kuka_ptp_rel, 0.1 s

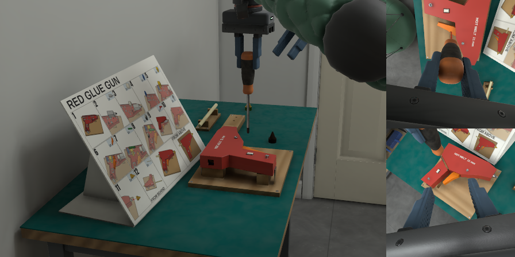R joints 130 44 -97 135 -94 58 -115, 563 0 289, 55 45 -71, 60 -80 -5, 50. L joints 123 38 -97 110 -61 95 -37, 648 94 284, -1 1 -100, 95 -31 -1, 28. Torso joints 446. Base. Camera 574 1326 594, 16 -92 -36, -99 -16 -3

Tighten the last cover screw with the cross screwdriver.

L: PTP_REL {A1 1.25, A2 0.39, A3 -1.42, A4 0.42, A5 0.73, A6 -0.81, A7 9.23}
L: GRIP(16.1)
